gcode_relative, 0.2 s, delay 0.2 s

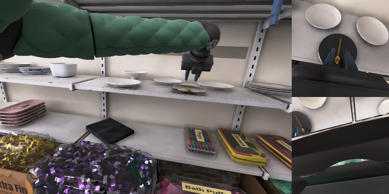R 641 33 620, 0 0 -100, 0 -100 0, 110. L 737 303 413, 71 0 -70, 0 -100 0, 31. Camera 103 403 484, 95 15 -27, 17 -98 5

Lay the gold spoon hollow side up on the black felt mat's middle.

T2 G91 G1 X9.7 Y0.3 Z-9.9
